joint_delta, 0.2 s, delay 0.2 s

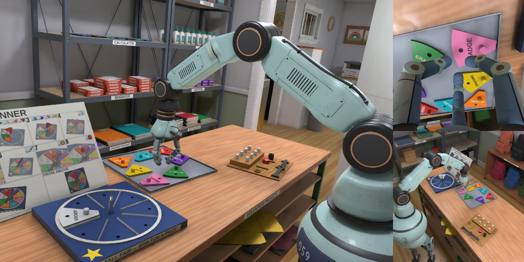R joints 50 49 74 6 53 -43, 392 -470 82, 1 1 -100, 98 -17 1, 25, tips 0 -21 147, 18 10 146, -18 10 147. Torso joints 306. Base. Camera 570 582 502, -26 -93 -27, -97 24 10

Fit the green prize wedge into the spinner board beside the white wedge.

R573549450496506425501t500500500i501501500m500501500
